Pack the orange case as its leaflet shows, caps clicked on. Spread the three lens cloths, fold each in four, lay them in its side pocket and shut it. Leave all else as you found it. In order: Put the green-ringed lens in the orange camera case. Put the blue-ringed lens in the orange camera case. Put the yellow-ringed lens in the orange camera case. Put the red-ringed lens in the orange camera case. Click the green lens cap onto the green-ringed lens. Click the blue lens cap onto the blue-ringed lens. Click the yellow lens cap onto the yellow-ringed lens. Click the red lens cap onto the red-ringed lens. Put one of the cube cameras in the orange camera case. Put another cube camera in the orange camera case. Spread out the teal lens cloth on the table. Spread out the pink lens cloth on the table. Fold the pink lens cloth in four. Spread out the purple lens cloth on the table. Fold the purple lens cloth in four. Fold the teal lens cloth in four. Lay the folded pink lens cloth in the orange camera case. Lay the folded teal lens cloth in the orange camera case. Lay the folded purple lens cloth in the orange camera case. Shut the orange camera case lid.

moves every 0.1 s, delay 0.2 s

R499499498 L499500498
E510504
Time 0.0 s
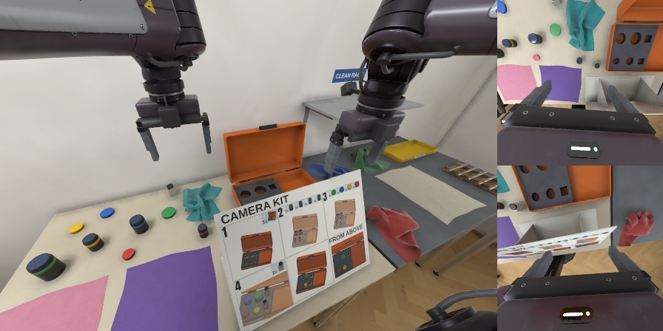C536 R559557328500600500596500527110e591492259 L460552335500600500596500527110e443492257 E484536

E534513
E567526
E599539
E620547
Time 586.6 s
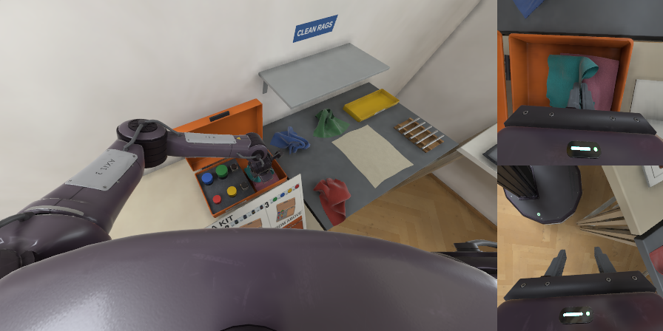C560 R582685246485597520502480598055e629551236 L515672338513595528548519414003e438574307 E500560

L501500495497500498500
L501500496497500498500
L500500496497500498500
L500500496497500498500
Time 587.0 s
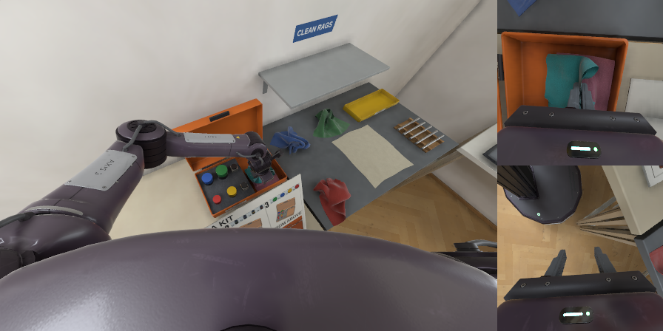C560 R582685246485597520502480598055e629551236 L516672336515596524548514413003e438574307 E500560

L501500496
L500500497498500499500
hold
hold
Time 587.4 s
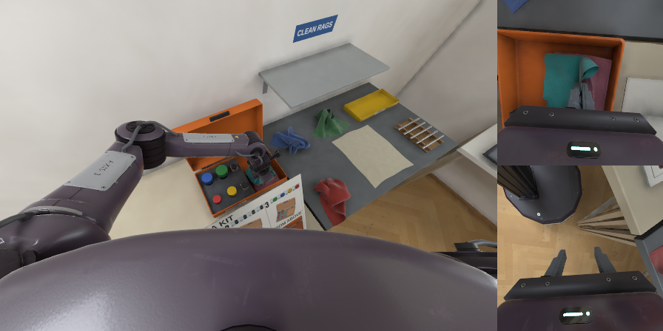C560 R582685246485597520502480598055e629551236 L516673335517596520548510413003e437575307 E500560

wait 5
L498499501501500500500
L497499502e503496502
L496500504502501501500
L496500506502501501500
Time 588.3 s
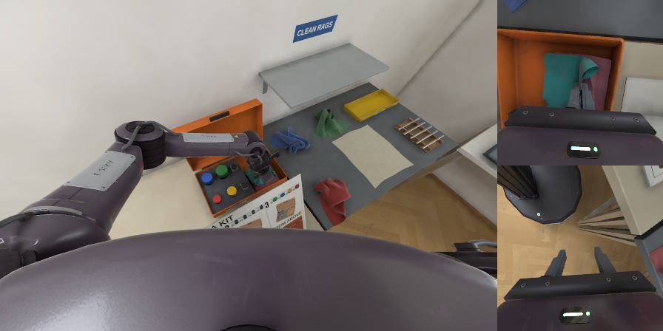C560 R582685246485597520502480598055e629551236 L516673336517596521548510413003e437574307 E500560

L495500507503500501500
L495501508503500502500
L496501506502500501500
L497500503
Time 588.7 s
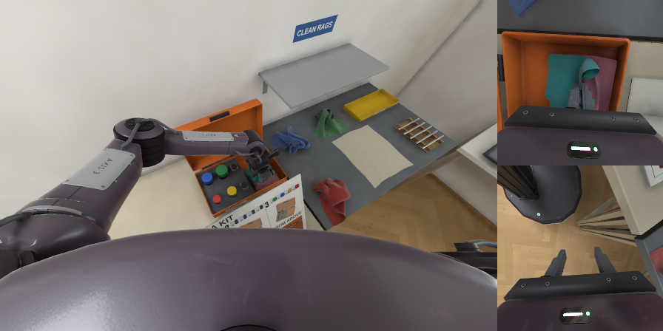C560 R582685246485597520502480598055e629551237 L515672339515596524547514413003e438573308 E500560

L498499500501500500500
L499499499
hold
hold
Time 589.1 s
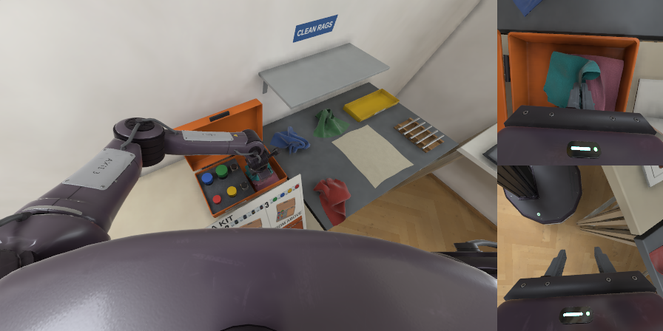C560 R582685246485597520502480598055e629551236 L514673340515596525547516413003e437573307 E500560

L499498501
L498495502
L496491504501499501500
L495488506
L494485509501500501500
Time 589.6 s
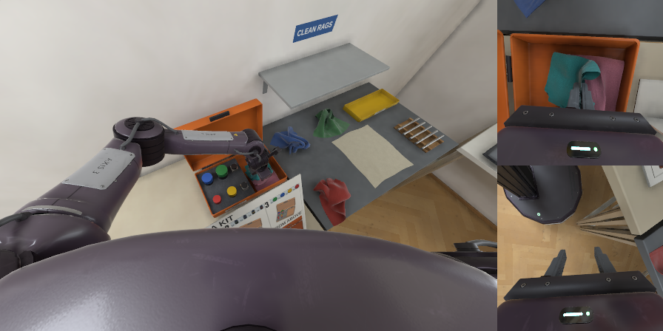C560 R582685246485597520502480598055e629551236 L513671341514596526547516413003e437572308 E500560

L492483511502500501500
L492482511
L493481510501500501500
L494480510
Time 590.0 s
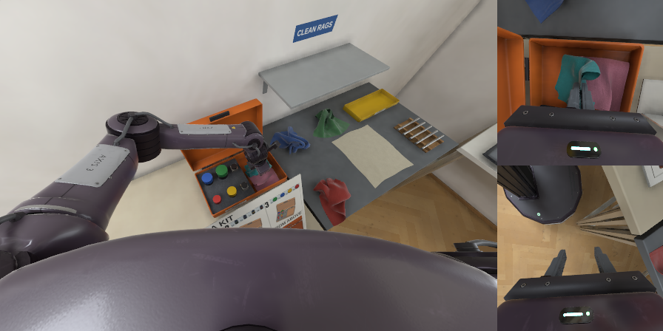C560 R582685246485597520502480598055e629551236 L511665345513595528547519414003e435568309 E500560

L494481509
L495480508e497487503
L495480505
L497479502498500499500
